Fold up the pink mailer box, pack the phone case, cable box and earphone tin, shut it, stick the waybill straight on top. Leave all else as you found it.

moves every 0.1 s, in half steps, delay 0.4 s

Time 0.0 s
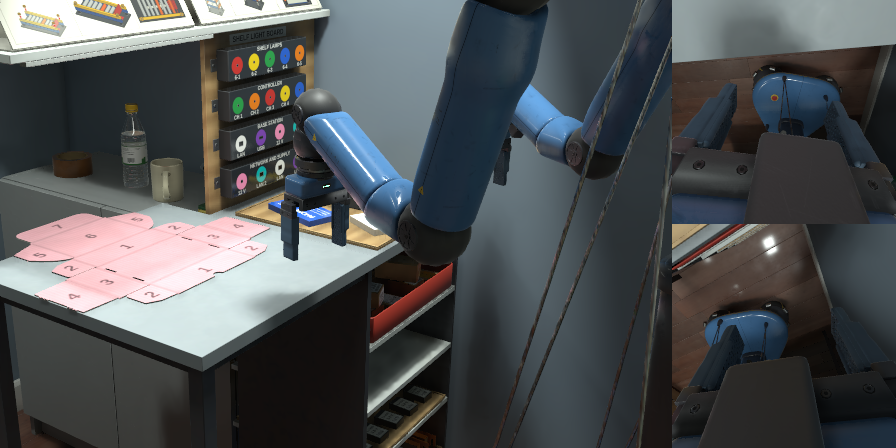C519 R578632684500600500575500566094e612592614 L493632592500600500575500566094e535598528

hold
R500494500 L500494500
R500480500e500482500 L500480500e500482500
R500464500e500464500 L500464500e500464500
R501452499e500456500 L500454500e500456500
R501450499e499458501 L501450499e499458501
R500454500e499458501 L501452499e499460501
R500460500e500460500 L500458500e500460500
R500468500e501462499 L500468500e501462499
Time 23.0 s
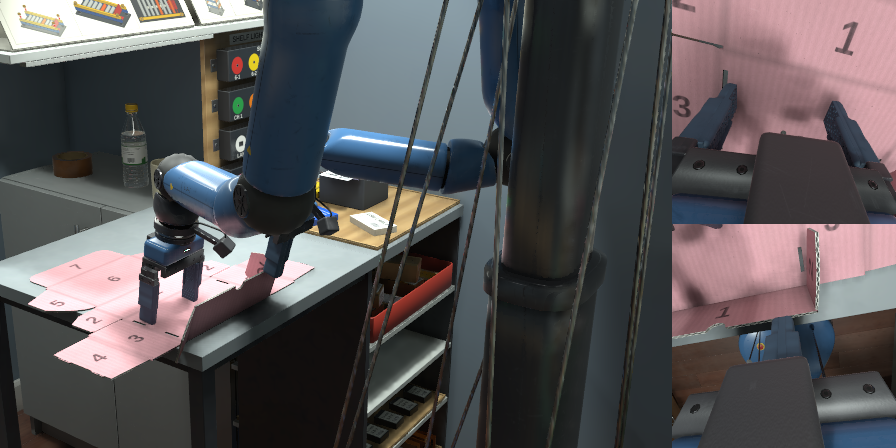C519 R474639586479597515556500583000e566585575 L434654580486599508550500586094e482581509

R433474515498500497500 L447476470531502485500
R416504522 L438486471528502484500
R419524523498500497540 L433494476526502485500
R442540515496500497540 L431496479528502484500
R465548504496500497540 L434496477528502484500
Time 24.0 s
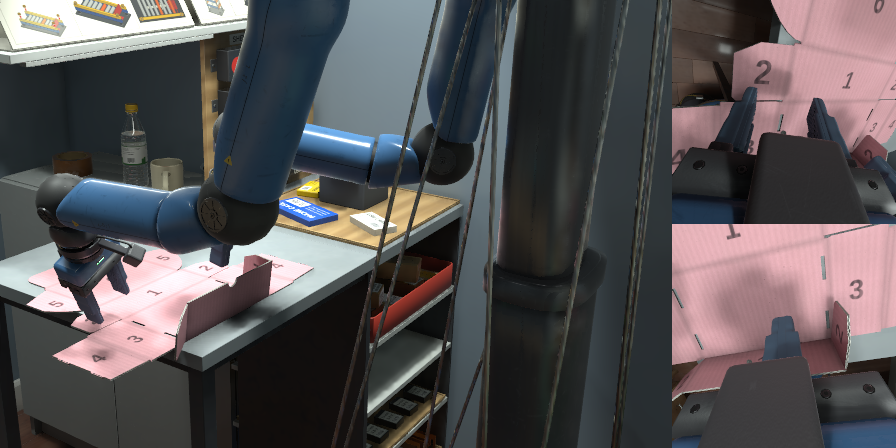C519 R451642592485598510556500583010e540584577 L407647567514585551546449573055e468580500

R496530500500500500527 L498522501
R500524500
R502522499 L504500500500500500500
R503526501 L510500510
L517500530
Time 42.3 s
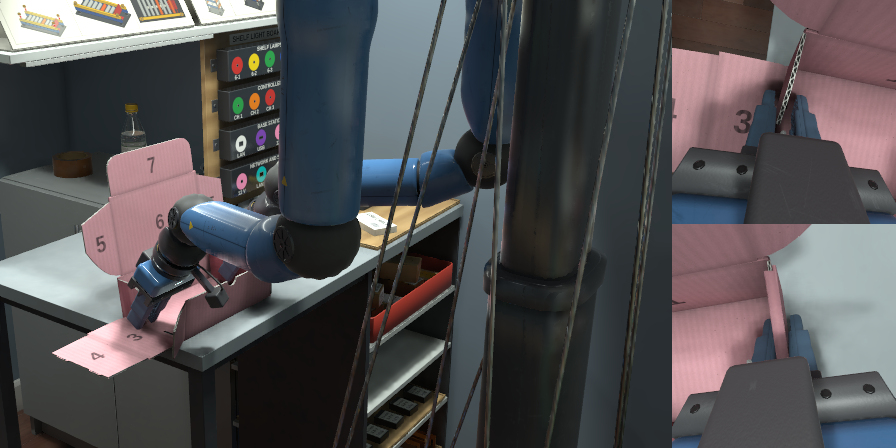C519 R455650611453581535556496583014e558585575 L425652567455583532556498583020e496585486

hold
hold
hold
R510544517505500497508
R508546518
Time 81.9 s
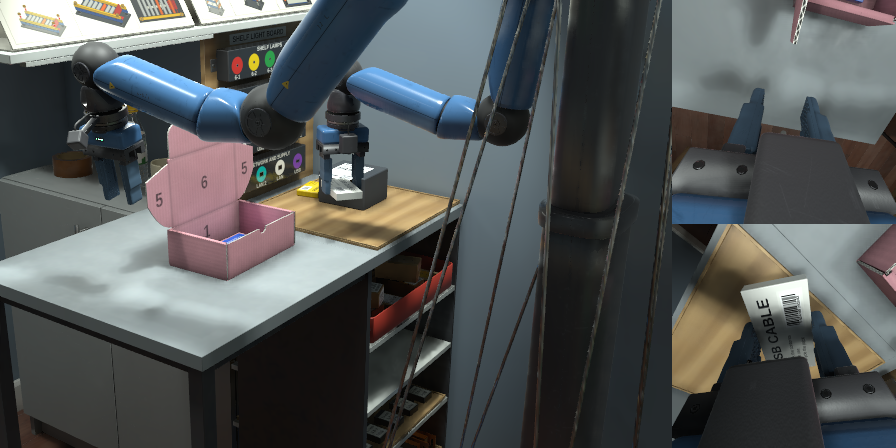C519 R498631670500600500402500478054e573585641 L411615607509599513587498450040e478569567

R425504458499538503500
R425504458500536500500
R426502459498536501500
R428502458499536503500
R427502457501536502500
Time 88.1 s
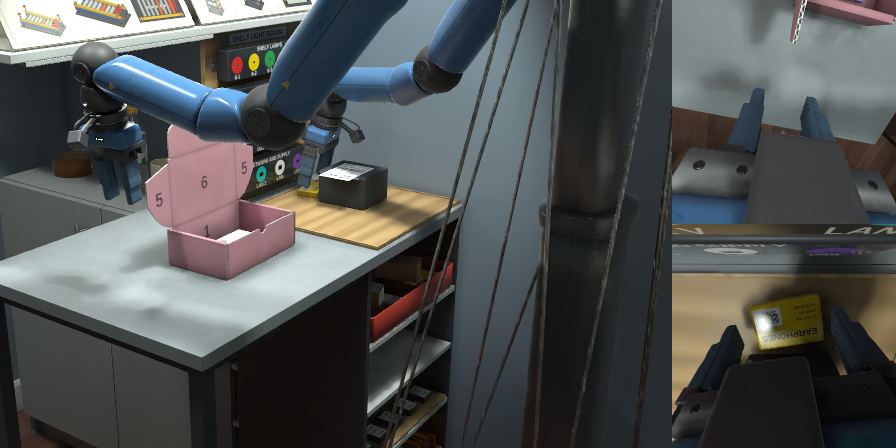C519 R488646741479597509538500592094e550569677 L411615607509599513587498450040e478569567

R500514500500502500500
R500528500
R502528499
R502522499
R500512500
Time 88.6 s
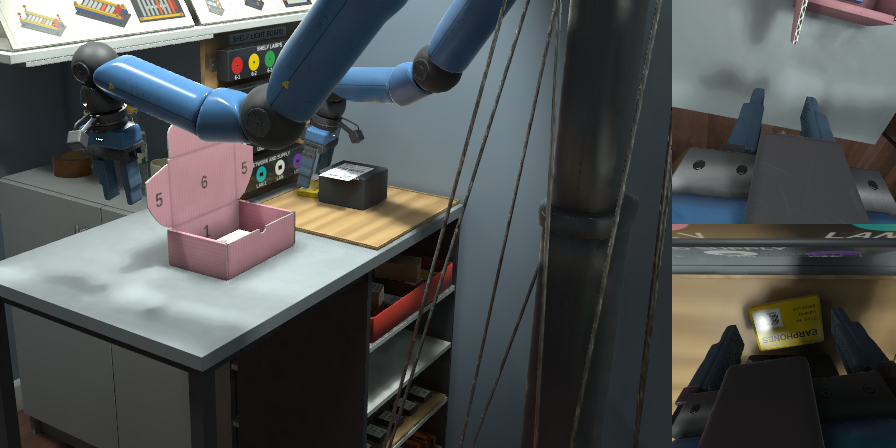C519 R488647742479597509539500592094e550568678 L411615607509599513587498450040e478569567

hold
hold
R502500499500500500483
hold
hold
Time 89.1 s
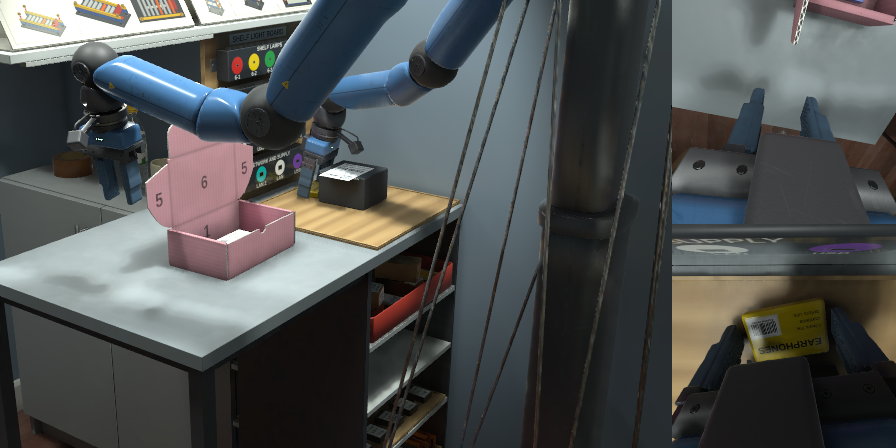C519 R488652741480597509539500592094e548567679 L411615607509599513587498450040e478569567

R500498500
hold
hold
hold
hold
hold
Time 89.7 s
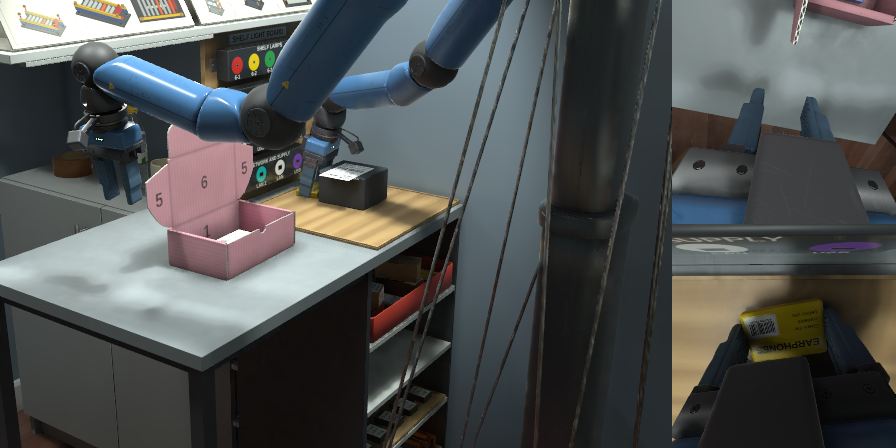C519 R488652741480598509539500592080e548567679 L411615607509599513587498450040e478569567

R498454501
R497410502
R497396499
R496400489
R487430457500502500500
R479464422
R475490404498504501500
R475500399
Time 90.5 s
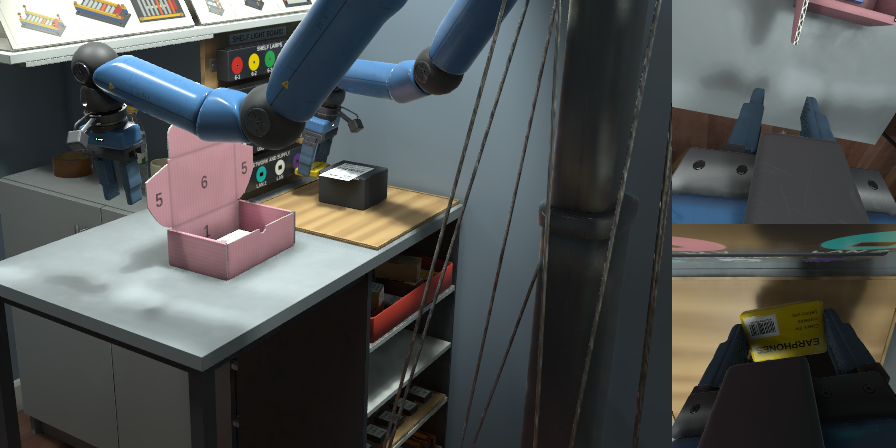C519 R487634742479597509539500592080e551570675 L411615607509599513587498450040e478569567

R476506397499504498500
R474508398500504500500
R475508399500504500500
R476506401
R471506401498502501500
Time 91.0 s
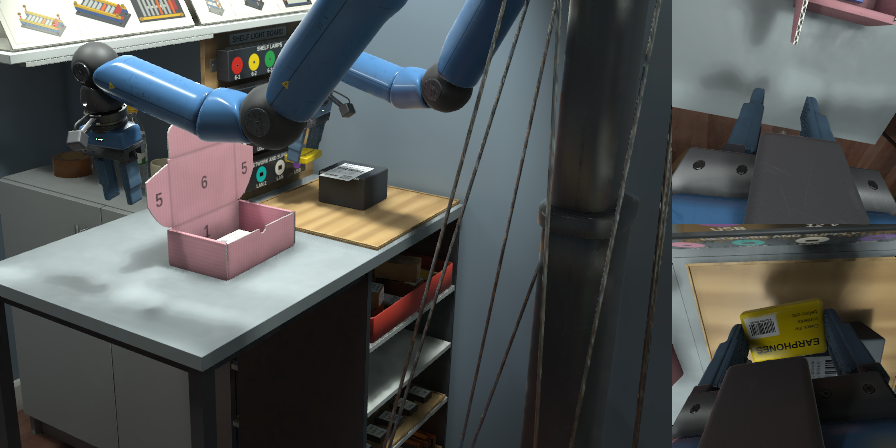C519 R480628716480597510542500591080e555577661 L411615607509599513587498450040e478569567

R465506402498504501500
R462506404498504501500
R458506406500504500500
R456508407500504500500
R456506407498504501500
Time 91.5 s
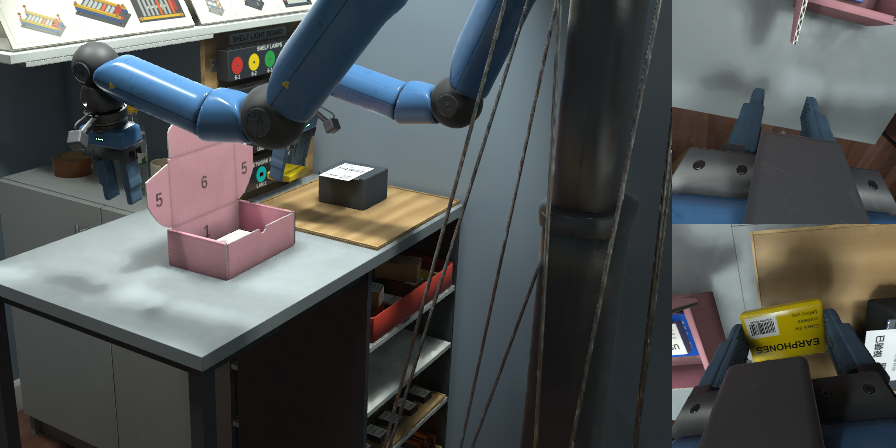C519 R472630688480597510545500589080e557580649 L411615607509599513587498450040e478569567

R458506406
R455506406500502500500
R456506407500504500500
R459504413498504501500
R476502447
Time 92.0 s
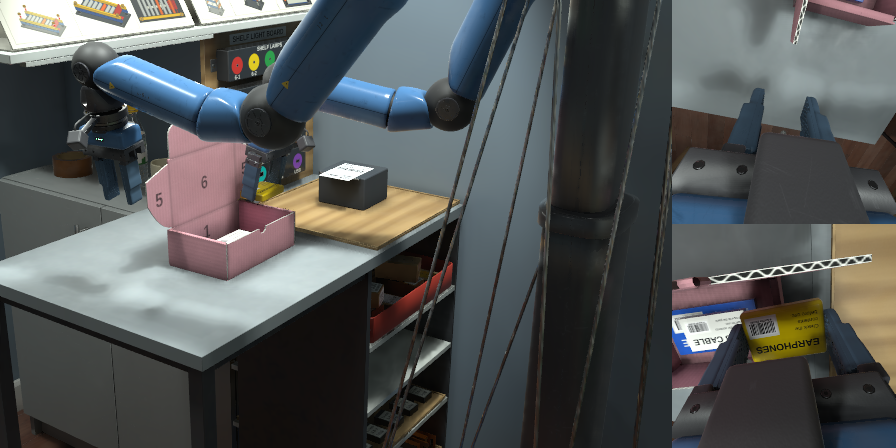C519 R460632662480597511549500587080e551579643 L411615607509599513587498450040e478569567

R493500483
hold
hold
hold
hold
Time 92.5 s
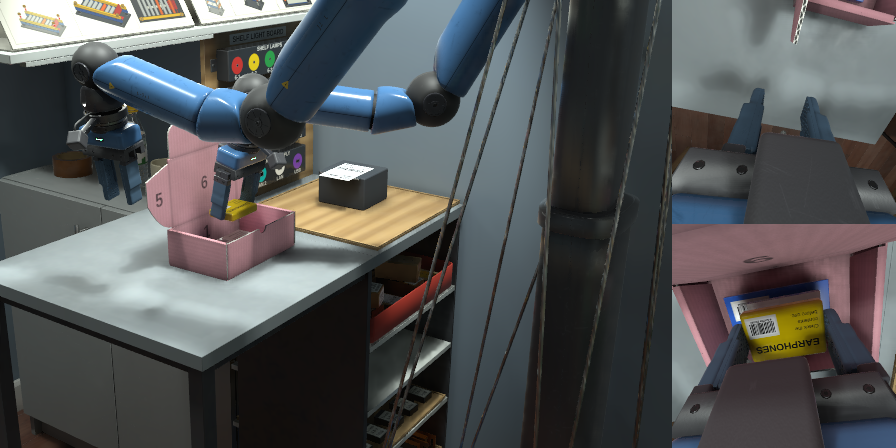C519 R452633645481597512551500586080e544576637 L411615607509599513587498450040e478569567

R502498499
hold
hold
hold
R502534499
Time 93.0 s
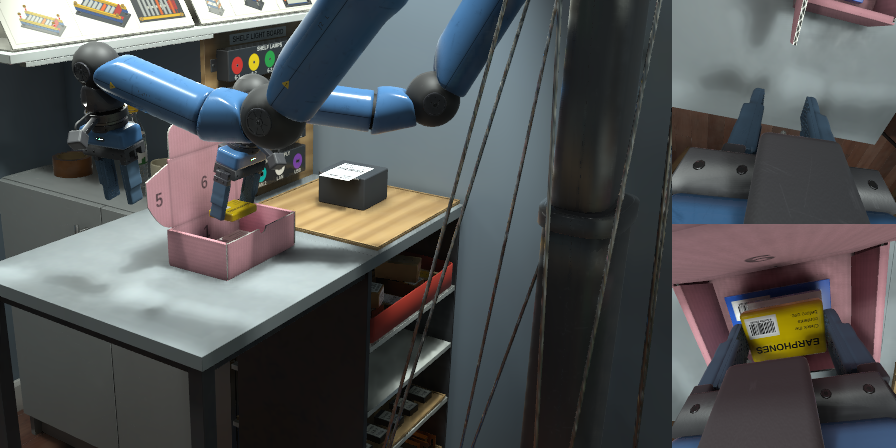C519 R452633645480597511551500586080e544576637 L411615607509599513587498450040e478569567

R500566500502502499500
R500560500
R499538498501500502508
R502520499
hold
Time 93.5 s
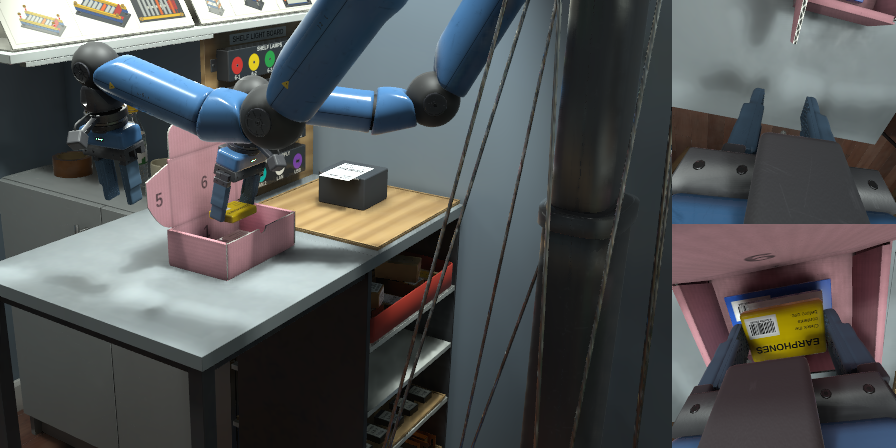C519 R453638645481597511551500586080e543576637 L411615607509599513587498450040e478569567

hold
hold
hold
hold
hold
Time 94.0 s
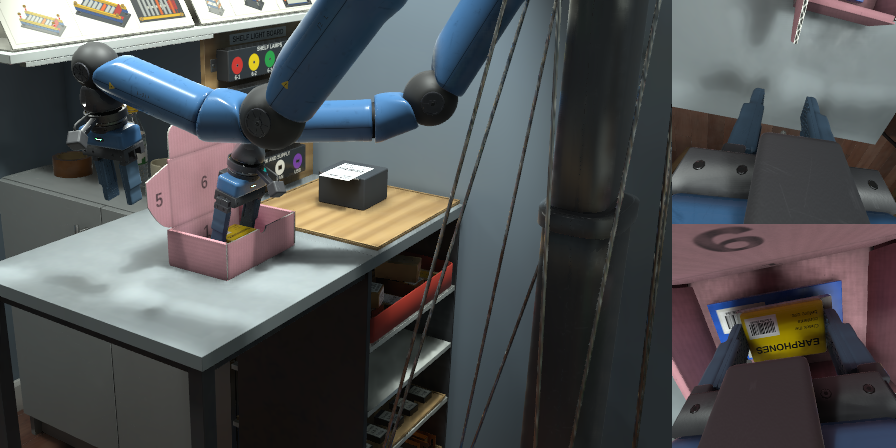C519 R453646645480597512551500586086e543576637 L411615607509599513587498450040e478569567

R500454500499500498500
R502412503497496499500
R509416520499482498500
R521442536501470497500
R526466545499466498500
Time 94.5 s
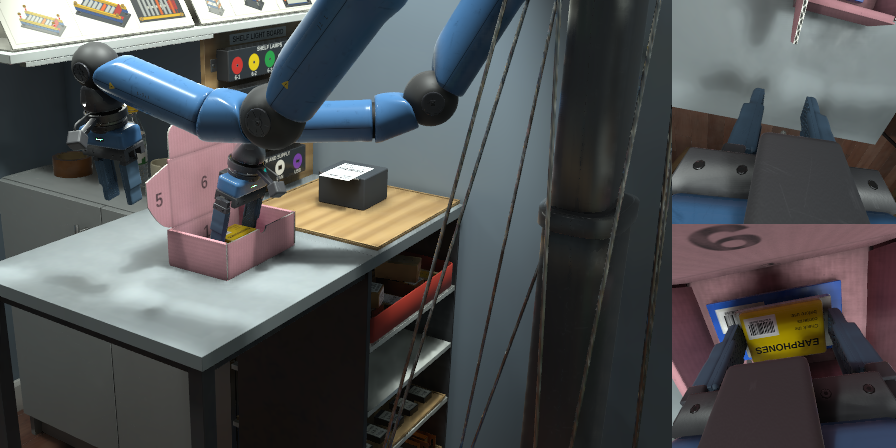C519 R452639645481597511551500586088e543576637 L411615607509599513587498450040e478569567

R526482550499464498460
R525488548501462497460
R526490545501462497460
R526488545501464497460
R526488545501464497469
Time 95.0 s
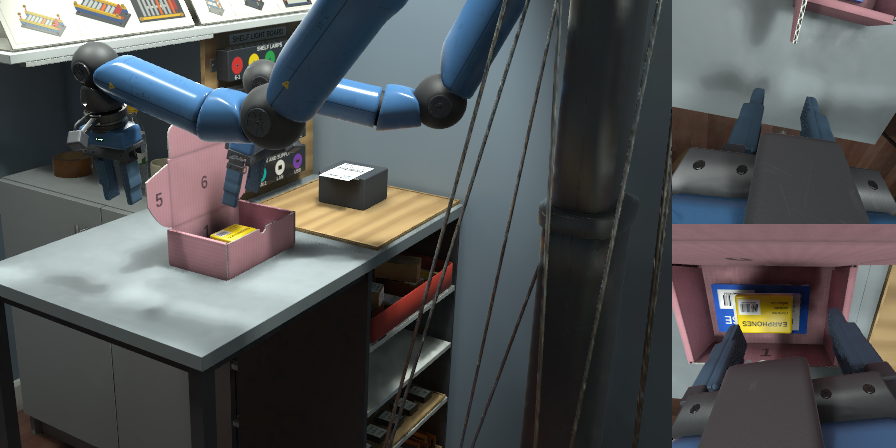C519 R458627656480598505524500597088e548578641 L411615607509599513587498450040e478569567

R527490547501464497500
R527490547501464497500
R526490545501464497500
R527488547499462498500
R527488547499462498500
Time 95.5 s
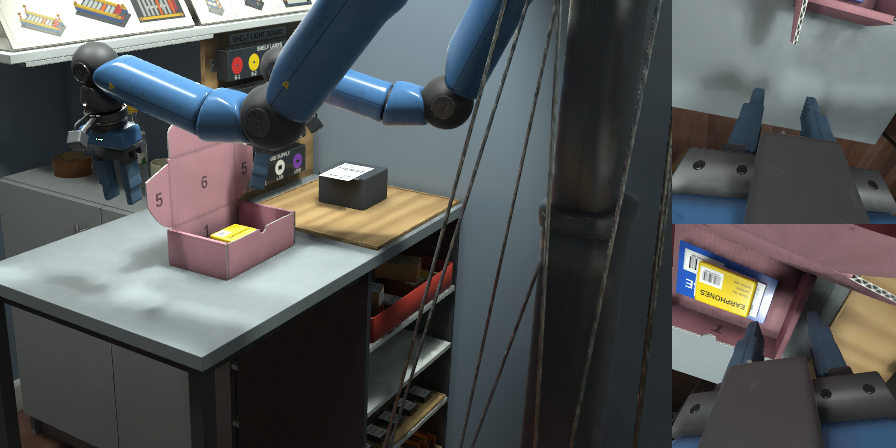C519 R465624669481598498488500599048e552579646 L411615607509599513587498450040e478569567

R524488546502464499500
R519488542502464499500
R511488540501464497500 L501500502
R499488535501464497500 L505502509
R487488530501462497500 L509502516500502500500
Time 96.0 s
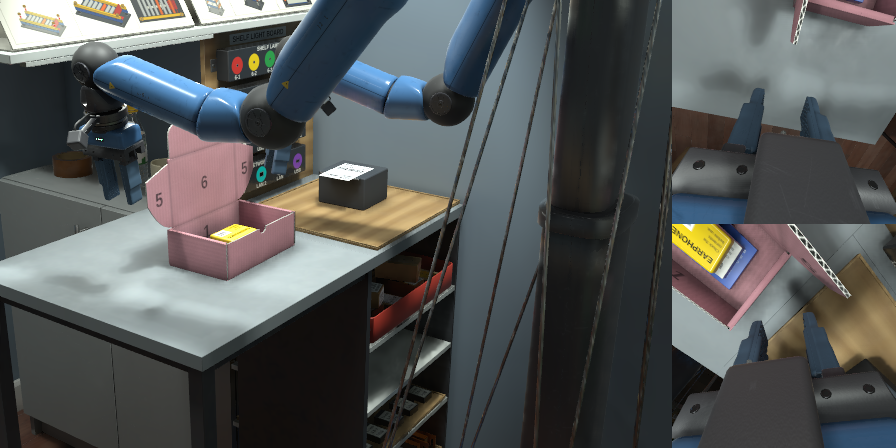C519 R472621682484598492454500589040e553578652 L411615607509599513587498450040e478569567

R474486527501462497500 L510502517
R463486524501464497500 L509502520
R458486519499464498500 L509502520500502500500
R459488517499466498500 L508502518
R474492510500480500500 L506502510
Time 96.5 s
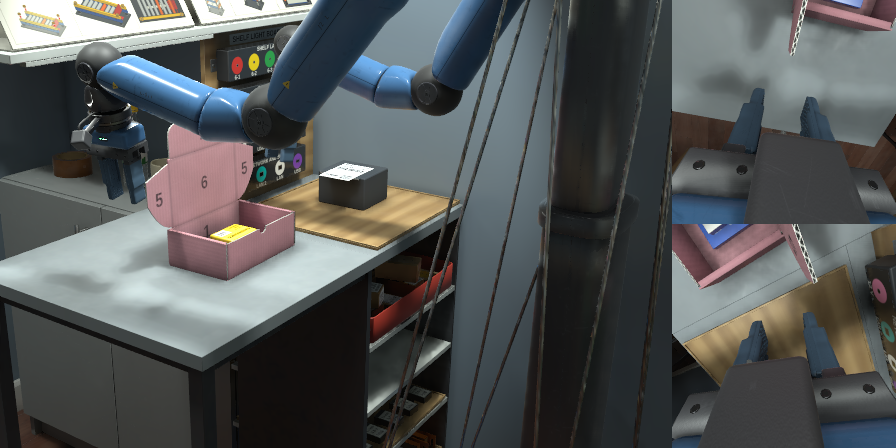C519 R469618690490599488426501567040e545574659 L413616610509599513586498449040e479569568

hold
L502498499
hold
hold
hold
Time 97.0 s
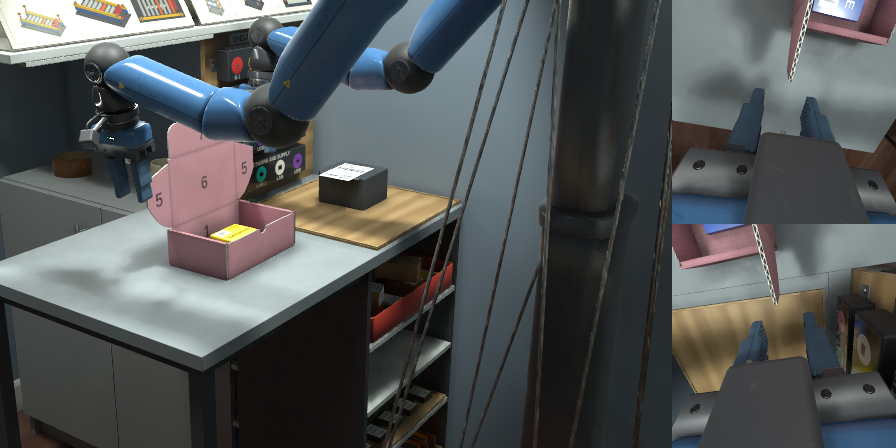C519 R462616694494599485414502552040e535566664 L414617614510599513586498449040e480569570

R487500477500498500490 L512500521500500500489
R475500457 L524500542
R471500450 L529500548
R473500453 L528498544
R483498470 L518498527
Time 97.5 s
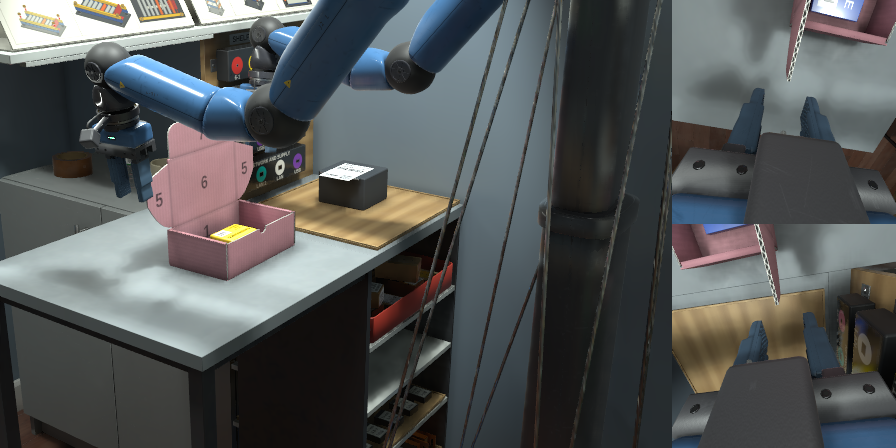C519 R461616691494599486414502551040e535567663 L416616615509599513586498449040e480569571

hold
hold
R501500502500500500470 L500500500499500498470
hold
R502500499
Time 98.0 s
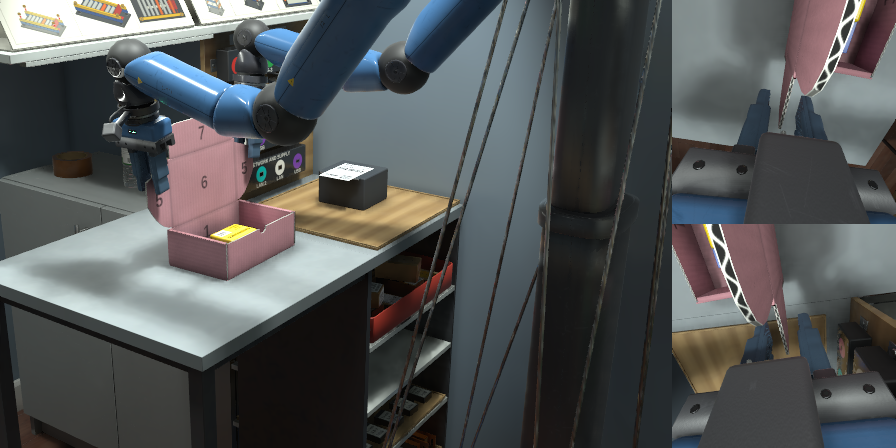C519 R456616682494599486414502551030e532566659 L421616624509599513586498449029e482570574

hold
hold
hold
R500500500501502502500 L502500499500498500500
R505500497502516503500 L507500496501484502500
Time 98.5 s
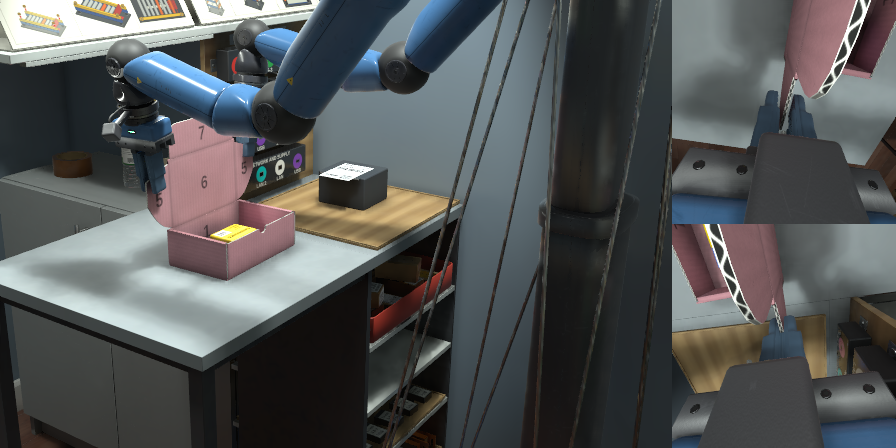C519 R456616682494599486414502551002e533566659 L421616624510599512586498449003e482569574

R511500491503530505500 L513502495503470505500
R515502489504536507500 L517502493503464505500
R515502487503538505500 L518502492503462505500
R513502486503538505500 L518502495505462504500
R511502487501538506500 L516502496504462502500
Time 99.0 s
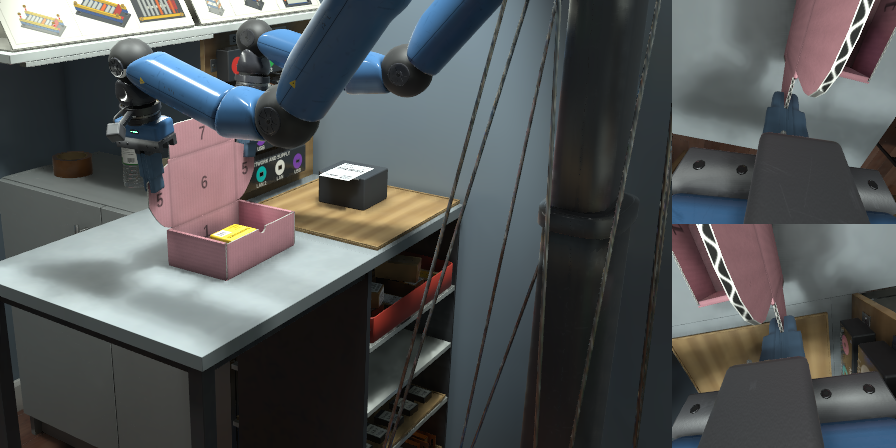C519 R457616682490599488421500561002e536569658 L422616623506599514591500459002e485572572

R509504488501538506500 L517502497504462502500
R508504486501538506500 L517504497505462504500
R510504485501538506500 L518504499506464503500
R510504485499536507500 L518504499506464503500
R507504484499536507500 L516504500505464501500
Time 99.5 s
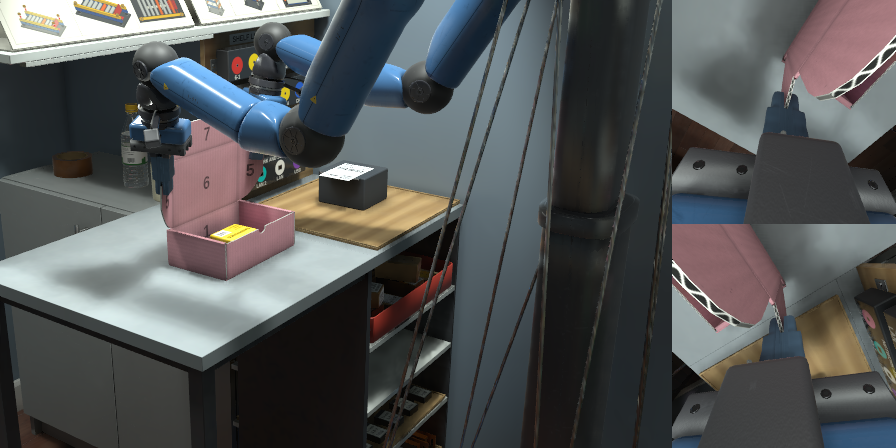C519 R461616678482598495447494585002e544575653 L427616622496598519600506494002e494577567

R505504485499538507500 L514504501505462501500
R504504484499538507500 L515504503507462501500
R504506484499536507500 L515504503508464502500
R503506485498536508500 L515504503508464502500
R503506485498536508500 L516504504507464501500
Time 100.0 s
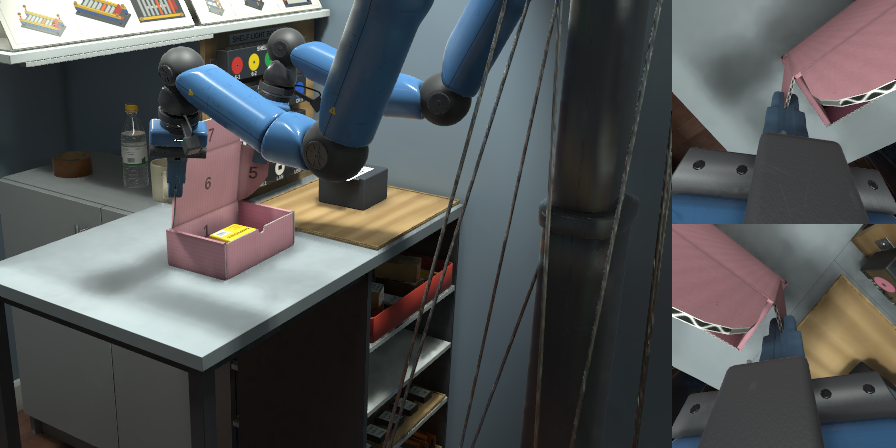C519 R463617674474596504484491598002e552579648 L432617622484596522594509533002e503581563

R503506485498536508500 L515504505509464500500
R503506485498536508500 L515504505509464500500
R501506486496536509500 L513504506509464500500
R499506487496536509500 L513504506509466500500
R498504485496536509500 L512504509511466499500
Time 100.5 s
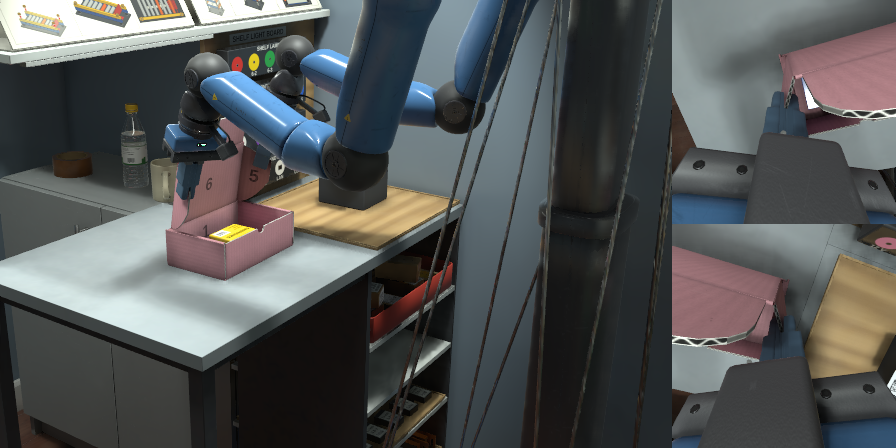C519 R464618670469594513520493598002e557581644 L436618623474594522577507564002e510583560

R499506487496534509500 L511506507512466500500
R502512487501526518500 L514510504516474507500
R508516486507518524500 L517516497519482517500
R515520487511510528500 L519520494520490523500
R516524488515504531500 L518524492520496528500
